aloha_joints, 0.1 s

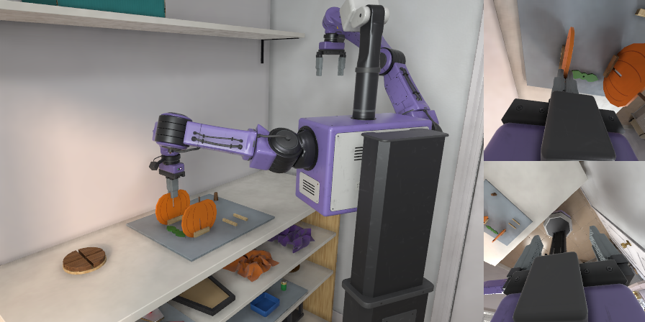R joints 148 0 13 34 57 -153 73, 538 -199 554, 0 0 -100, 0 -100 0, 94. L joints 132 72 32 91 -52 -87 -25, 487 484 121, 0 0 -100, -88 -47 0, 5. Torso joints 771. Base. Camera -780 662 599, 91 -32 -27, -34 -94 0
[2.310, 1.252, 0.564, 1.586, -0.909, -1.523, -0.443, 0.06, 2.580, -0.005, 0.234, 0.585, 0.990, -2.669, 1.268, 1.00, 0.771, 0.000, 0.000, 0.000]

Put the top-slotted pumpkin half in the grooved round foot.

[2.331, 1.256, 0.564, 1.589, -0.899, -1.548, -0.432, 0.00, 2.580, -0.005, 0.234, 0.586, 0.989, -2.668, 1.267, 1.00, 0.771, 0.000, 0.000, 0.000]
